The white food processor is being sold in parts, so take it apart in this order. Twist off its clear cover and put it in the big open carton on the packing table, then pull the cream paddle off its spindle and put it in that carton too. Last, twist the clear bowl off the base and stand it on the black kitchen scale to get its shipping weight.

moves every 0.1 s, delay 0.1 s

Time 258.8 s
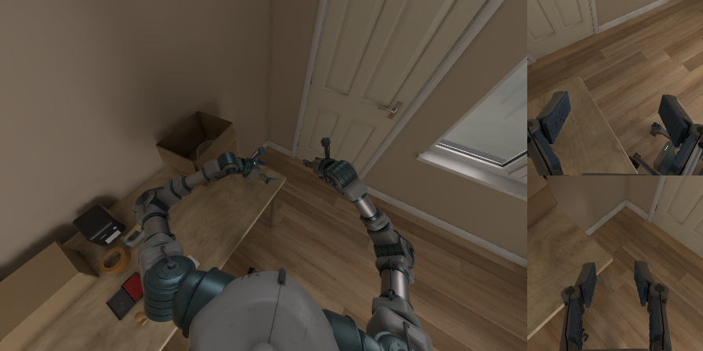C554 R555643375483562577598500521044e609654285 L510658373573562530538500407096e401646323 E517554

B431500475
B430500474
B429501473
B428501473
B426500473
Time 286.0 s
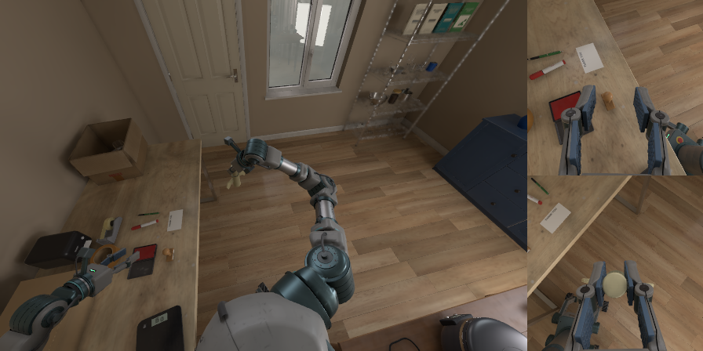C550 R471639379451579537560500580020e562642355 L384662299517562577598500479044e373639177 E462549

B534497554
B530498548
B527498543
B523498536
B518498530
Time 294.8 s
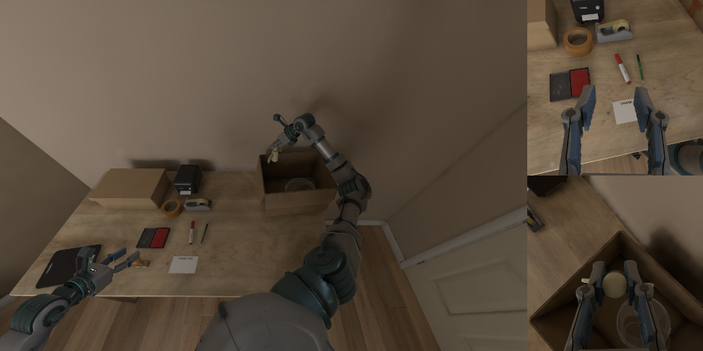C550 R517642423451579537560500580020e589634347 L384662299516562577598500479044e372639178 E462549

hold
hold
hold
R500501498
R499507499
R498516499
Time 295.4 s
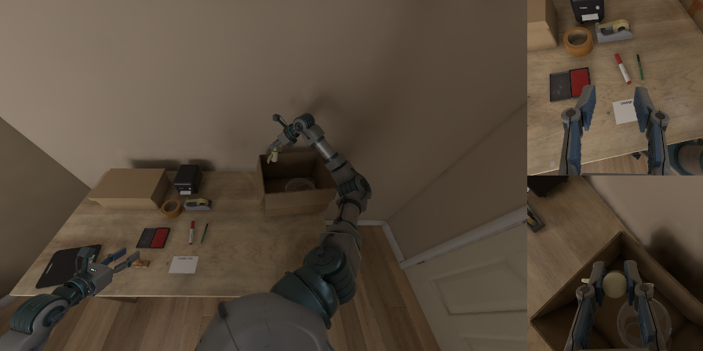C550 R517643423451579537560500580020e589634346 L384662299516562577598500479044e372639178 E462549

R498526499
R499534499
R500539498
R501540498
R501541498e502514494
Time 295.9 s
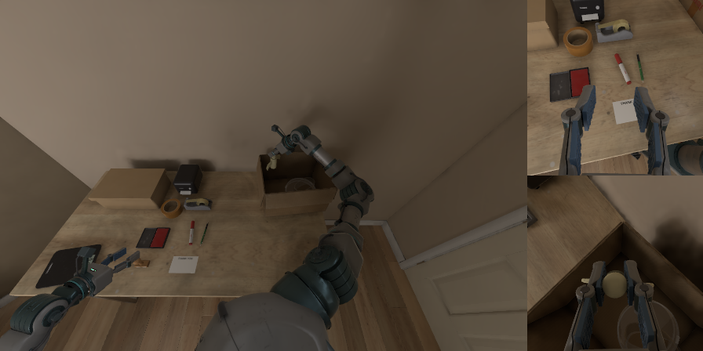C550 R516660423451579537560500580020e592638343 L384662299517562577598500479044e372639178 E462549

R501541498e500516495
R500541498
R500541498
R500541497
R500541497
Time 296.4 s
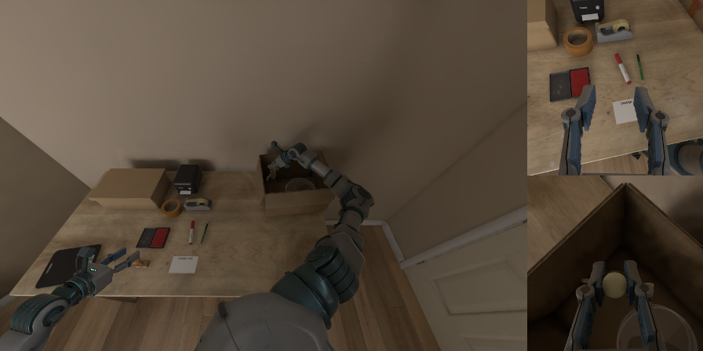C550 R516683423451579537560500580020e592646340 L384662299516562577598500479044e372639178 E462549

R501540498
R500537498
R500531498
R500522498
R500516498
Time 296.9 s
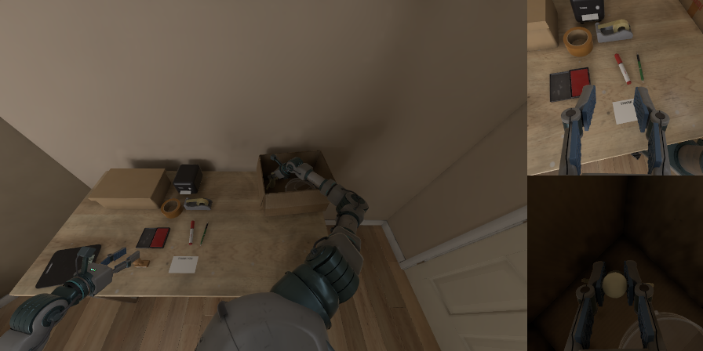C550 R516704423451579537560500580020e590654338 L384662299516562577598500479044e372639178 E462549

R501512498
R500509498
R500506498
R500503498
hold
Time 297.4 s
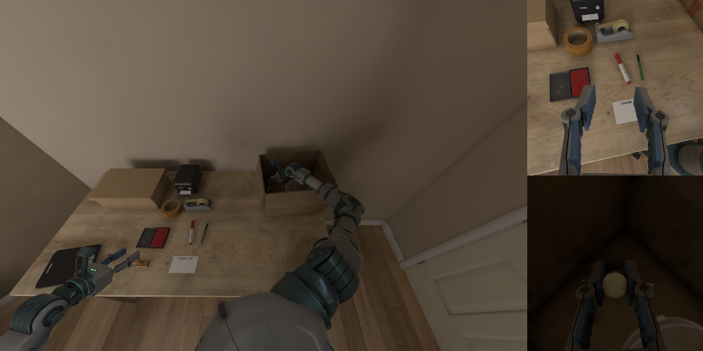C550 R516710423451579537560500580020e589656338 L384662299516562577598500479044e372639178 E462549

hold
hold
R500500499500500500534
hold
hold
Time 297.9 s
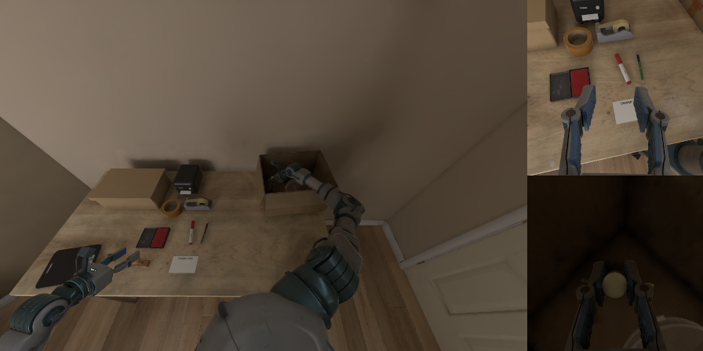C550 R516710423451579537560500580023e588656338 L384662299516562577598500479044e372639178 E462549

hold
R500497499
hold
hold
R500493499
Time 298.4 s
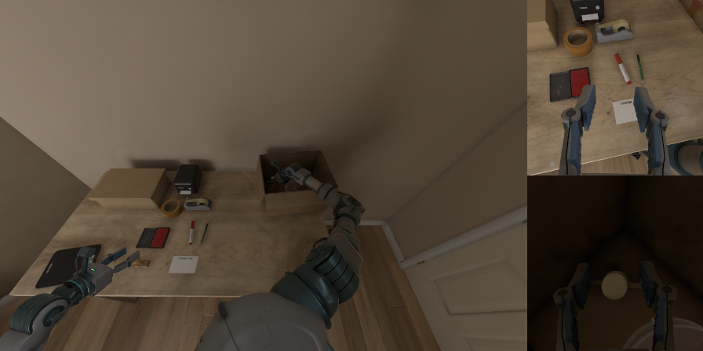C550 R516711423451579537560500580054e588656338 L384662299516562577598500479044e372639178 E462549

R500487499
R500478499
R500471498
R500461498
R500454498
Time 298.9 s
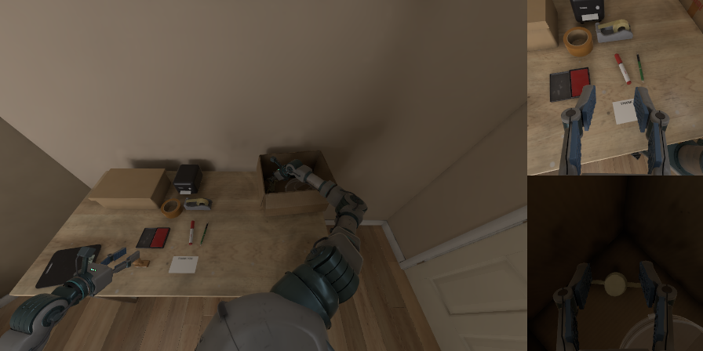C550 R516701423451579537560500580054e591651339 L384662299516562577598500479044e372639178 E462549

R500449499 L498498498500498500500
R500446499 L496498498500496500500
R498446496500499500500 L493498498500492500500
R495450492500498501500 L490498498500489500500
R487458482500495502500 L488497498501487500500
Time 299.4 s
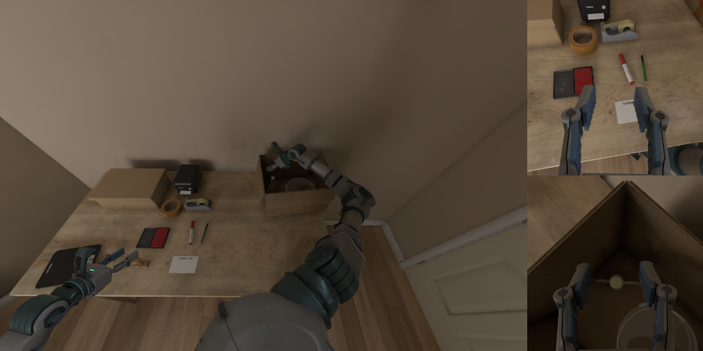C550 R515674422451579537559500580054e594641341 L382661299510562578599500487044e372639177 E462549

R479466472501492503500 L487497498501486500500
R472473464501490504500 L487497498500486500500
R469476460501489505500 L487497498500487500500
R468477459501489505500 L487497498500487500500
R468478458501488505500 L488497498500486500500
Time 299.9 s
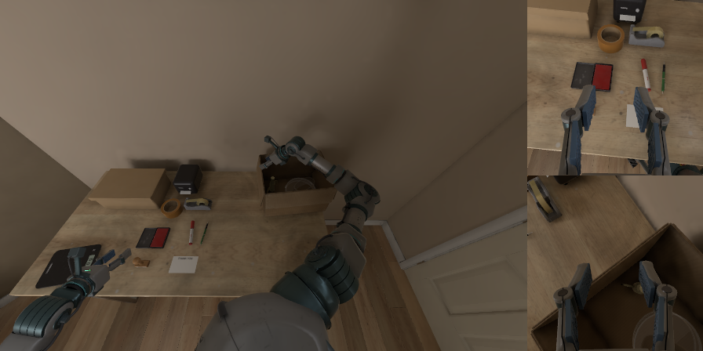C550 R502658406441575530546501589054e595637341 L375660299490561578599500512044e372639178 E462549

R468478458501488505500 L488497498500486500500
R467477458501488505500e487512506 L488497498500487500500
R467477458501488505500 L488497498500487500500
R467478458502488505500 L488497498500488500500
R468477458502488505500 L491498498500491500500
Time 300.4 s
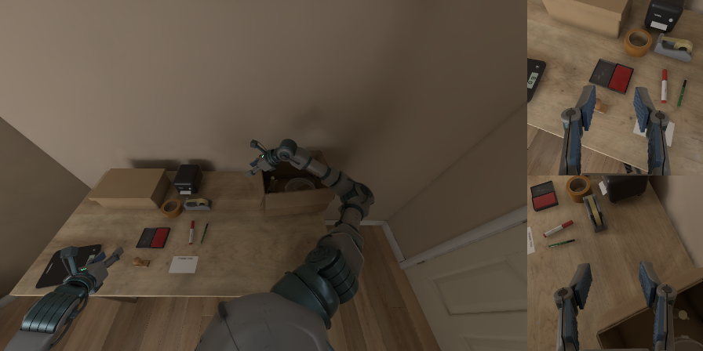C550 R485647384430569518526502597054e589641344 L368660299472562573593500536044e372642181 E462549

R469477458501489504500 L494498498500493501500
R470478460501489504500
R471479463501489505500
R478484471501491504500
R486489480500495502500
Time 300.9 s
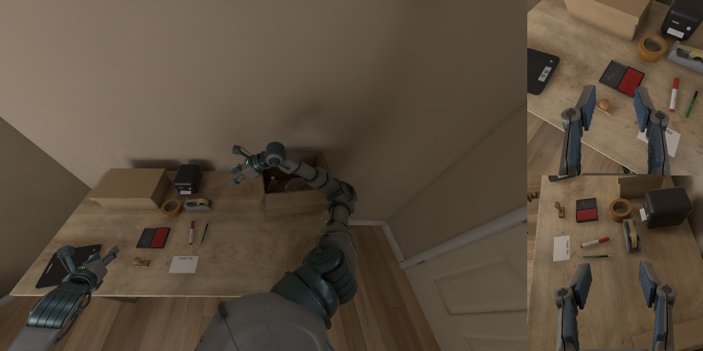C550 R469636364422563505506500600054e577645350 L366659298465562571590500544044e372643183 E462549

R494494489500497501500
R500497496500499501500
hold
hold
hold
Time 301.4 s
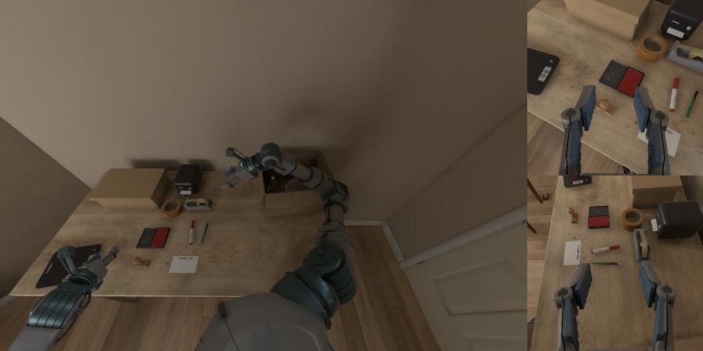C550 R467634361421562503503500600054e575646351 L366659298465562571590500544044e373643183 E462549

hold
R501499500 L500499499
R502499501 L501500500
hold
hold
hold
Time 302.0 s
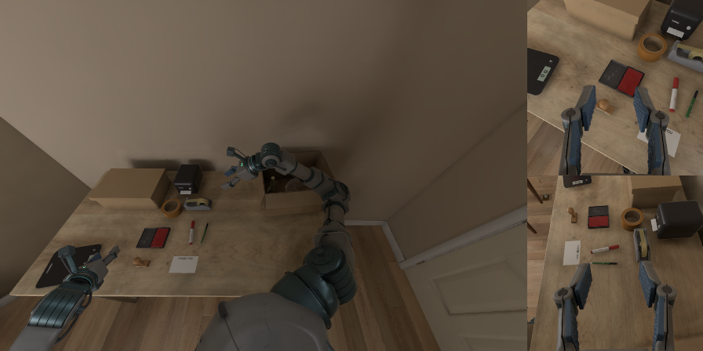C550 R467634361421562502503500600054e575646350 L366660299466562571590500543044e373644183 E462549

E505500
E524501
E554502
E588504
E618505
E638507
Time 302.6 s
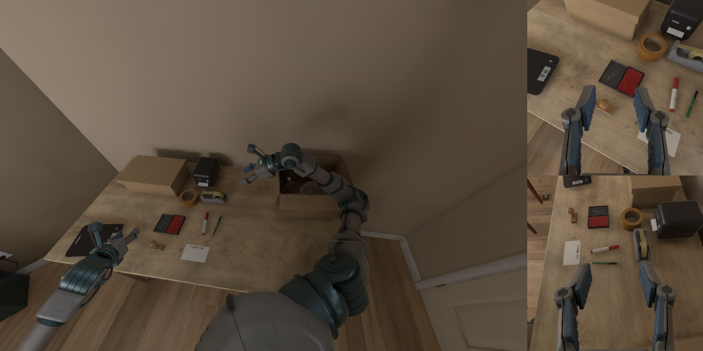C551 R499634366424562522527500596054e602645330 L386660330484562577598500520044e364643216 E476550

E648507
E646507
E633506
E608505
L499498499 E575503
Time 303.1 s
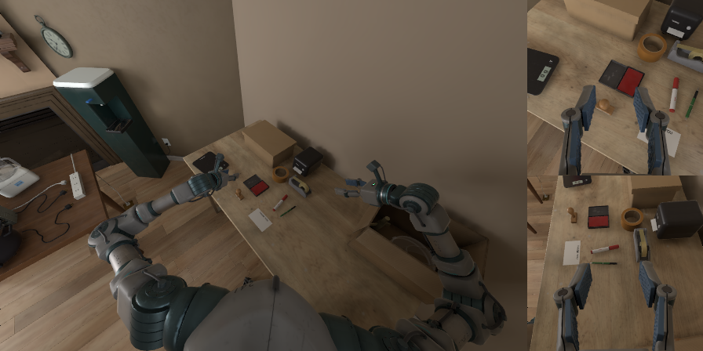C553 R592634333460562568586500551054e641645236 L485659384541562567585500448044e391643316 E519552

hold
hold
hold
hold
hold
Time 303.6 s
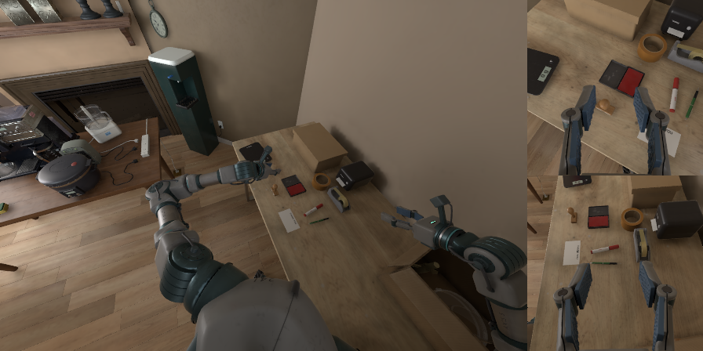C553 R610634314474562574594500533054e639645209 L515659385553562558573500432044e409643337 E530553

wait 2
B500501500
B502505501
B504511503
B506517505
B508523507
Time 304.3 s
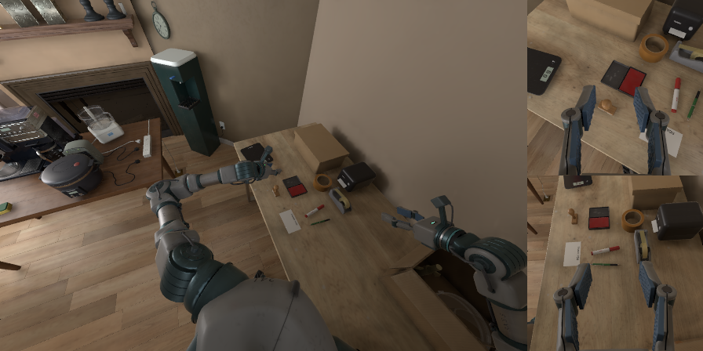C553 R609634314473561574594500533054e637645211 L514658386553562558573501432044e407643339 E530552

B510529508
B512535509
B514540511
B516544513
B517548514
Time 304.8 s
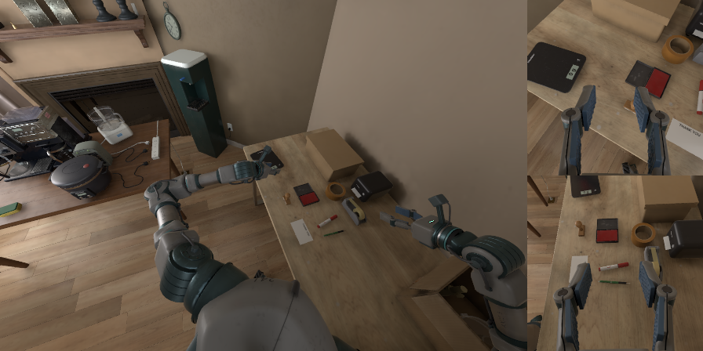C553 R608634315474561574594500533054e637645212 L513659386553562558573501432044e407642338 E530553

B518553515
B519557516
B521560517
B522563518
B523566519
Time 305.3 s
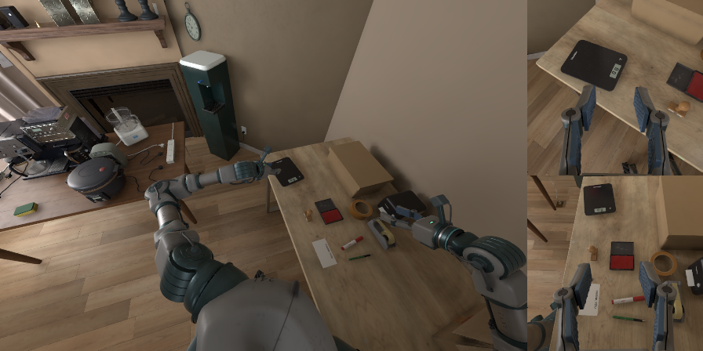C553 R609634314474561574594500533054e638645211 L514659386553562558573501432044e407642338 E530553

B523568519
B523569519
B523570520
B524570520
B524570520
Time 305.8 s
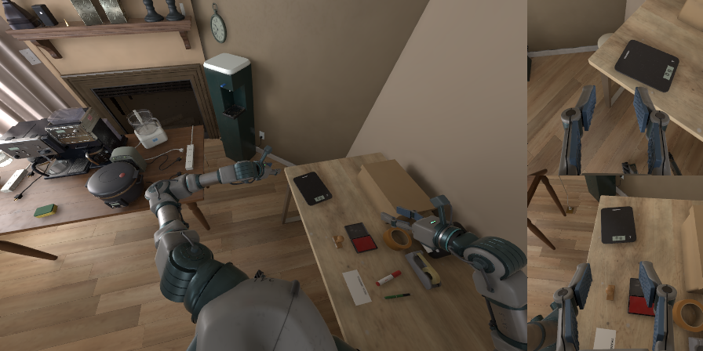C553 R609634314474562574594500534054e639645210 L514659385553562558573500432044e408642337 E530553

B524569519
B523568519
B522566519
B522564518
B521561517
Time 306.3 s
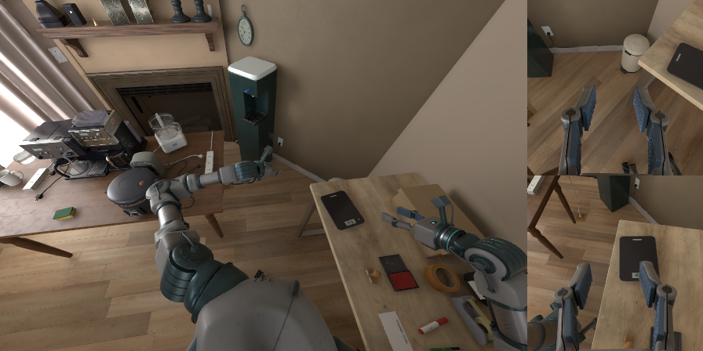C553 R610634313474562574594500533054e640645208 L515659385554562558573500432044e410643337 E530553

B520558516
B518553515
B517549514
L502497496500500500500 B515545513
B514540512
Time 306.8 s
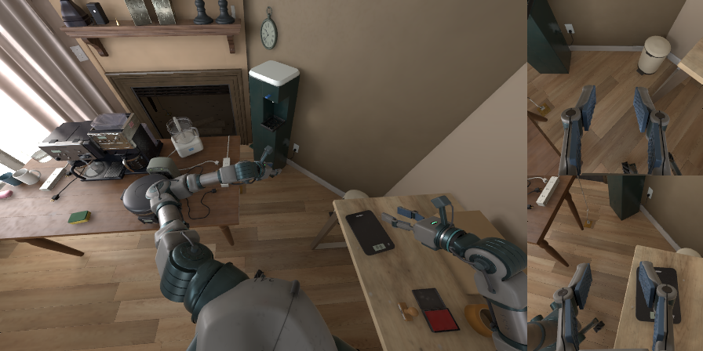C553 R610633313474562574594500533054e640645207 L515659384554562558573500432044e411643336 E530553

B512535510
L502498497 B510529508
B508523507
B507517505
B505512503
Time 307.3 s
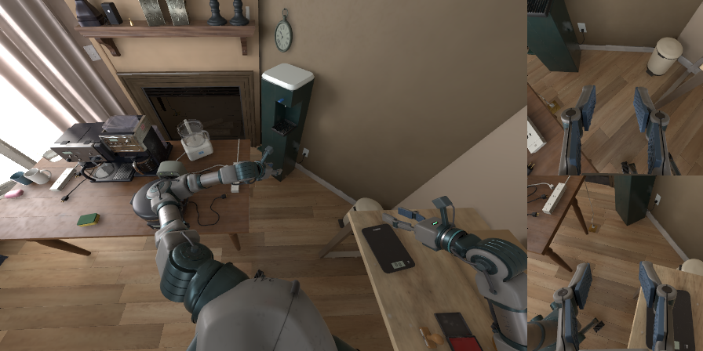C553 R611633313474562574594500533054e641645206 L516659384554562557573500432044e412643336 E530553

hold
B502501502
B506500504
B512500507
B518500511
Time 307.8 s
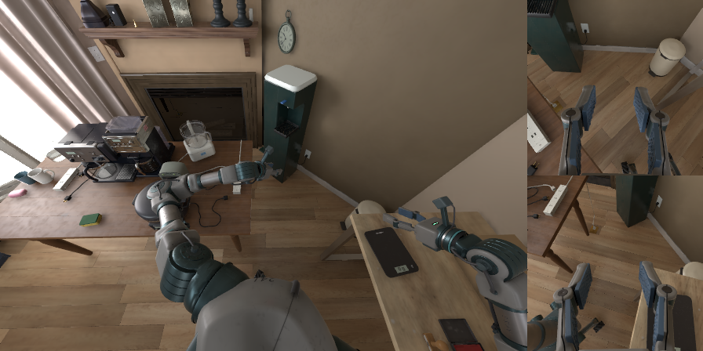C553 R611633314474561575594500533054e640645209 L516658385554561558573500432044e411643339 E530552

B524500515
B530500519
B536500522
B541500525
B546500528
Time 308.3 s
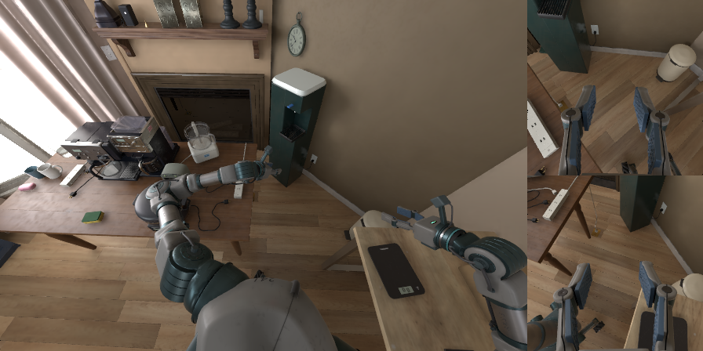C553 R610633314474562574594500533054e639645210 L515659385554562558573500432044e410643338 E530553

B550500530
B554500533
B558500536
B562500538
B565501540
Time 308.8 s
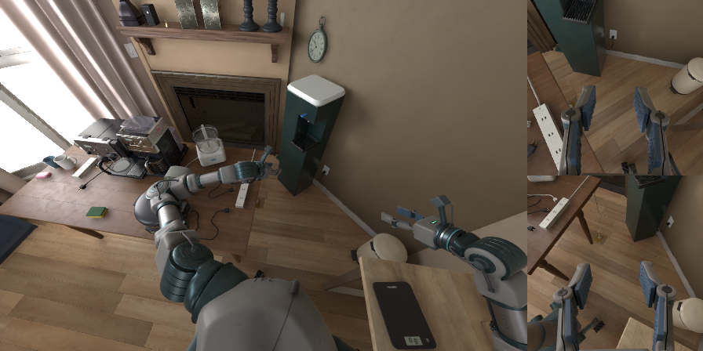C553 R610634314474562574594500533054e639645210 L515659385554562558573500432044e409643338 E530553

B567501542
B570501543
B572501544
B573502545
B574502546
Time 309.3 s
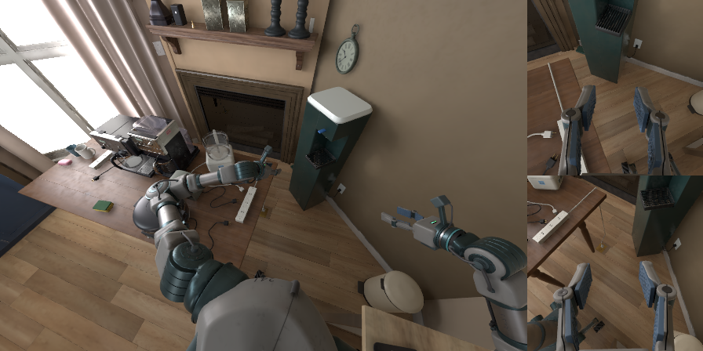C553 R609634314474562574594500533054e638645210 L514659385554562558573500432044e408643338 E530553

B575501546
B575501546
B574501546
B572501545
B571501544
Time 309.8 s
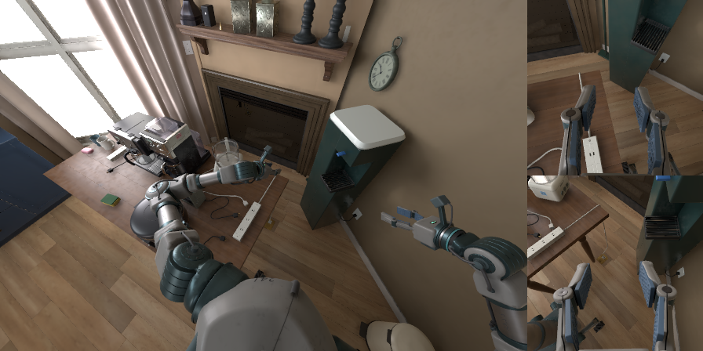C553 R609634314474562574594500534054e638645209 L514659385554562558573500432044e408642337 E530553

B570501543
B567501541
B564501540
B561501538
B557501535
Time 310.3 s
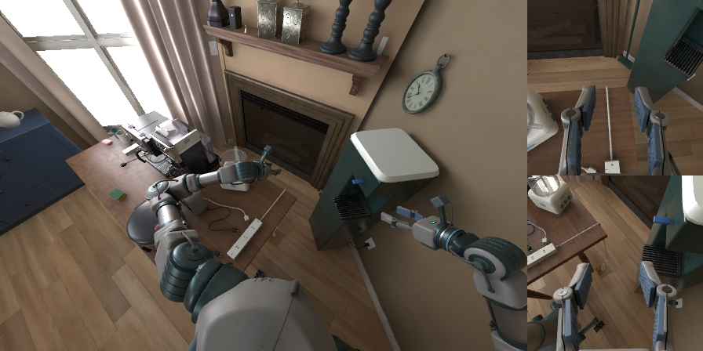C553 R609634314474562574594500534054e638645209 L514659385554562558573500432044e408642337 E530553

B553500532
B548500530
B544500528
B539500524
B534500521
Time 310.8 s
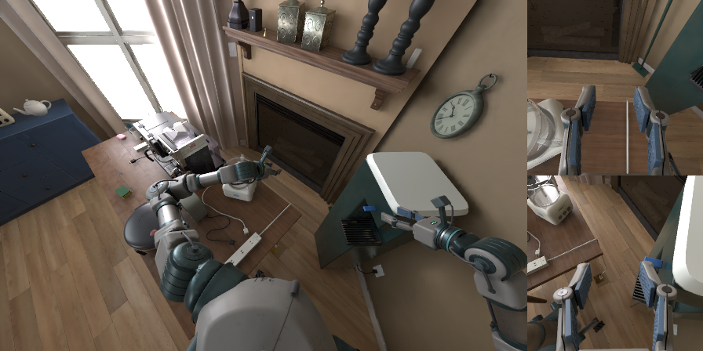C553 R609634313474562574594500534054e639645208 L515659384554562558573500432044e409642336 E530553

B528500518
B522500514
B517499510
B511500506
B505500503
